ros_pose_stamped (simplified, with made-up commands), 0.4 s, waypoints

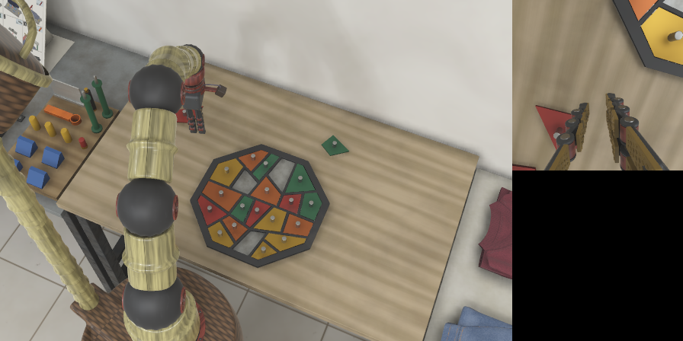R 578 356 69, 0 -1 -100, -87 -50 0, 25. Base. Camera -194 -435 1550, 42 32 -85, 59 -81 -1
pose: {position: {x: 0.5778, y: 0.3565, z: 0.0694}, orientation: {x: 0.866, y: -0.500, z: 0.002, w: 0.003}}
gripper: {position: 0.0247}
base: {forward: 0.0000, left: 0.0000, turn_left: 0.000}

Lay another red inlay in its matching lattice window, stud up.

pose: {position: {x: 0.6132, y: 0.4470, z: 0.0564}, orientation: {x: 0.866, y: -0.500, z: 0.001, w: -0.002}}
base: {forward: -0.0001, left: 0.0000, turn_left: 0.000}
